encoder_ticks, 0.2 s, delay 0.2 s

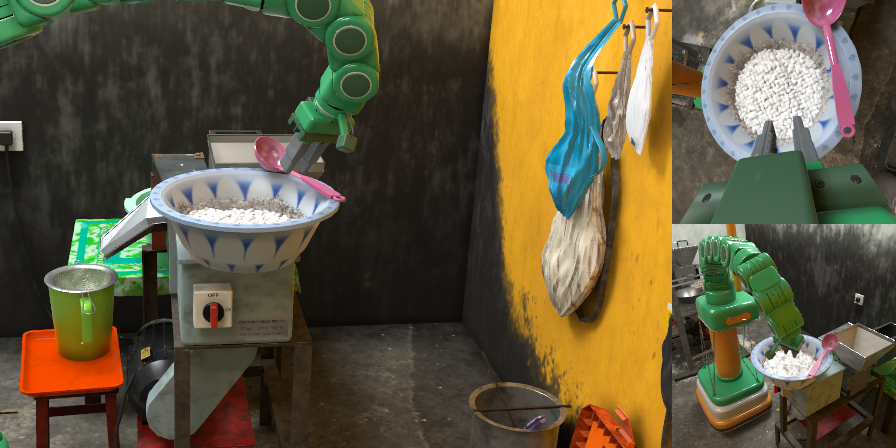R joints 27 22 -12 8 31 36 -119, 733 -6 892, -37 38 -85, 87 46 -18, 25. Camera 479 -1682 1398, 18 92 -34, 98 -18 5
2357,2297,1909,2136,2397,2452,690,25

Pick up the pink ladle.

2283,2330,1911,2096,2408,2459,811,25
